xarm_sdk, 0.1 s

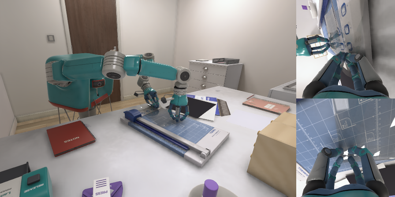R 650 -198 38, 0 0 -100, 9 100 0, 20, tips 0 -17 123, 16 0 123, 0 17 123, -17 0 123. L 517 -71 35, 54 -66 -53, -78 -15 -60, 0, tips 0 4 122, 6 0 127, 0 -8 128, -5 0 123. Camera 656 -879 376, -21 92 -34, 97 23 1
right.set_servo_cartesian([650.1, -197.9, 38.5, 179.8, 0.0, 174.7])
right.set_gripper_position(135)
right.move_thumb(0.0, -16.6, 123.4)
right.move_index(16.5, 0.0, 123.1)
right.move_middle(0.0, 16.8, 123.4)
right.move_ring(-17.1, 0.0, 123.0)
left.set_servo_cartesian([517.5, -71.1, 35.4, -131.3, -36.4, -113.3])
left.set_gripper_position(0)
left.move_thumb(0.0, 3.7, 121.9)
left.move_index(6.2, 0.0, 126.9)
left.move_middle(0.0, -8.5, 127.6)
left.move_ring(-4.8, 0.0, 123.3)

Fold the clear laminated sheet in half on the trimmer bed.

right.set_servo_cartesian([651.3, -197.7, 26.8, 179.8, 0.0, 174.7])
right.set_gripper_position(142)
right.move_thumb(0.0, -16.5, 123.4)
right.move_index(16.8, 0.0, 123.3)
right.move_middle(0.0, 17.6, 123.9)
right.move_ring(-16.2, 0.0, 123.1)
left.set_servo_cartesian([516.8, -70.5, 31.8, -132.0, -36.9, -112.6])
left.move_thumb(0.0, -28.9, 90.2)
left.move_index(-42.4, 0.0, 65.2)
left.move_middle(0.0, 42.8, 65.0)
left.move_ring(37.7, 0.0, 69.8)
